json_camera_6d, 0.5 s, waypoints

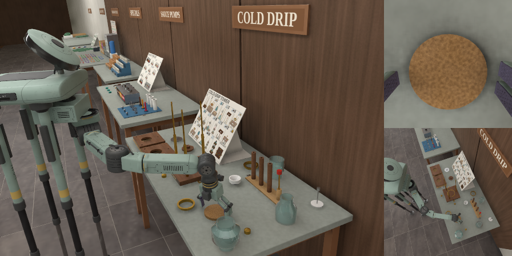R 99 351 1348, 17 85 50, 80 18 -58, 120. Base. Camera 854, -7 -92 -38
{"arm": {"position": [0.099, 0.351, 1.348], "rotation": [0.582, -0.493, 0.647, 0.795, 0.177, -0.580], "gripper": 0.120}, "base": [0.000, 0.000, 0.000]}

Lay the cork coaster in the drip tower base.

{"arm": {"position": [0.099, 0.352, 1.348], "rotation": [0.582, -0.494, 0.647, 0.795, 0.176, -0.581], "gripper": 0.090}, "base": [-0.001, 0.000, 0.000]}
